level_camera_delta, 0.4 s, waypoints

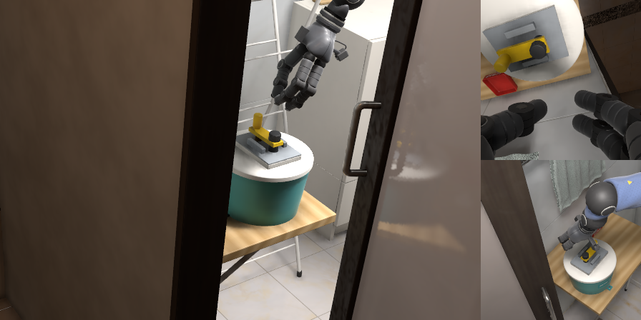R 169 755 1602, -44 88 -19, 29 -7 -96, 30, tips 0 -27 176, 15 25 177, -15 25 177. Base. Camera 1083, 5 50 86, 100 -10 0

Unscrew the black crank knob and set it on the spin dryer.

R509499536514518492504t500498501i500503501m500503501 B500500500
